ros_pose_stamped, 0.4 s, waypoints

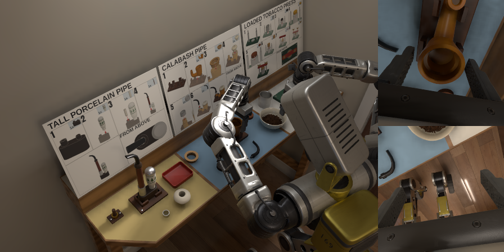R 410 -191 182, 0 0 -100, 0 -100 0, 110. L 528 -6 75, 0 1 -100, 97 23 0, 76. Base. Camera -312 658 1109, 63 -33 -70, -47 -88 0
right_pose: {position: {x: 0.4102, y: -0.1909, z: 0.1816}, orientation: {x: -1.000, y: 0.000, z: 0.000, w: 0.000}}
right_gripper: {position: 0.1100}
left_pose: {position: {x: 0.5284, y: -0.0065, z: 0.0748}, orientation: {x: -0.621, y: -0.784, z: -0.005, w: 0.003}}
left_gripper: {position: 0.0757}
base: {forward: 0.0000, left: 0.0000, turn_left: 0.000}

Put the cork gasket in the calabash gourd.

right_pose: {position: {x: 0.4102, y: -0.1909, z: 0.1818}, orientation: {x: -1.000, y: 0.000, z: 0.000, w: 0.000}}
left_pose: {position: {x: 0.5272, y: 0.0023, z: 0.1033}, orientation: {x: -0.641, y: -0.767, z: -0.004, w: 0.004}}
